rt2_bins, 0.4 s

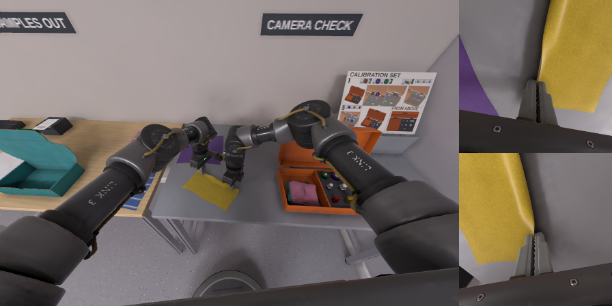R 523 -53 18, -8 6 -99, 81 -57 -10, 2. L 624 92 18, -9 6 -99, -81 57 11, 2. Base. Head -5 46. Camera 130 -7 660, 69 -6 -72, -9 -100 0

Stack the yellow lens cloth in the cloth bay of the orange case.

0 134 124 129 128 128 128 180 134 124 129 128 128 128 182 128 128 128 128 128
